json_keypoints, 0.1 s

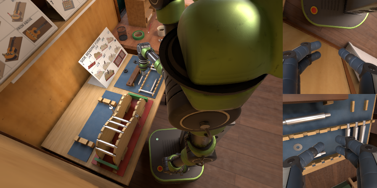R 184 -460 902, -15 -33 -93, -40 -84 36, 20, tips 0 -19 145, 12 19 146, -12 18 147. L 34 220 661, 0 0 -100, -100 0 0, 34, tips 0 26 146, 12 -25 147, -12 -25 147. Base. Camera 167 391 1846, 6 -56 -83, -99 4 -10
{"right": {"points": [201.9, -420.6, 1013.4, 191.9, -443.4, 894.3, 176.0, -477.4, 908.9], "thumb": [0.0, -19.1, 145.1], "index": [11.5, 18.6, 146.3], "middle": [-11.5, 18.1, 146.6]}, "left": {"points": [34.3, 219.7, 780.7, 7.3, 220.0, 660.8, 60.9, 220.0, 660.7], "thumb": [0.0, 25.7, 145.6], "index": [11.5, -25.0, 146.6], "middle": [-11.5, -25.0, 146.6]}, "base": [0.0, 0.0, 0.000]}

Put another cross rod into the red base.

{"right": {"points": [154.5, -453.9, 986.1, 140.3, -483.9, 869.0, 124.8, -517.1, 886.4], "thumb": [0.0, -19.3, 145.2], "index": [11.5, 18.7, 146.3], "middle": [-11.5, 17.6, 146.7]}, "left": {"points": [34.5, 219.9, 780.6, 7.1, 220.2, 660.7, 61.3, 220.2, 660.6], "thumb": [0.0, 26.2, 145.8], "index": [11.5, -25.3, 146.7], "middle": [-11.5, -25.3, 146.7]}}
